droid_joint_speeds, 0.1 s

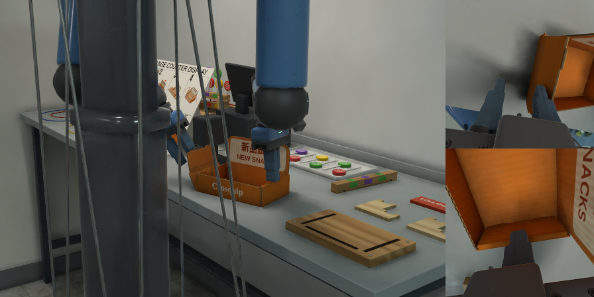R joints -31 -12 108 -4 -98 -55, 315 -91 62, 0 -9 -100, 100 -8 1, 0. L joints 15 -24 112 31 -85 -18, 319 163 69, 19 -47 -86, -8 -88 47, 38. Torso joints 789. Base. Camera -890 -682 468, 83 50 -25, 52 -85 0

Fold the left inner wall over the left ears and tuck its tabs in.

[0.00, 0.00, 0.00, 0.00, 0.00, 0.00, 1.00, -0.29, -0.24, -0.09, 0.51, 0.65, 0.10, 0.60, 0.000, 0.000, 0.000, 0.00]
